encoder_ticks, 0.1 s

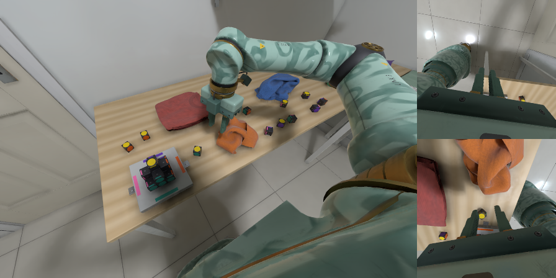R joints 104 56 -83 121 -122 112 99, 460 -219 119, -2 7 -100, -94 -34 -1, 36. L joints 90 75 -52 136 158 -140 21, 373 311 183, -1 0 -100, 100 -8 -1, 12. Torso joints 186. Base. Head -30 52. Camera 203 -38 450, 53 -31 -79, -50 -87 0
3232,2683,1102,3429,661,3319,3178,36,3076,2901,1455,3595,3850,456,2292,12,186,0,0,2048,1708,2641

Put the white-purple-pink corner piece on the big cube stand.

3234,2791,1087,3435,681,3312,3018,36,3076,2900,1454,3595,3850,455,2293,12,186,0,0,2048,1708,2641
